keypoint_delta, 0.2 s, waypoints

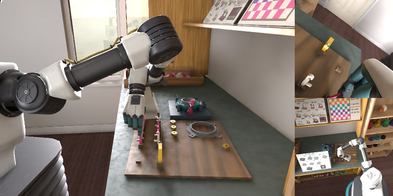R -35 395 716, 0 100 0, -9 0 -100, 0, tips 15 38 124, 17 53 126, 7 44 67, -10 40 59, -21 40 54. Base. Camera 477, -1 34 94, 100 2 0

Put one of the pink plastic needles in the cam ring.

R500494500t501510496i502488496m500500498r500501498l500501498 B500500500
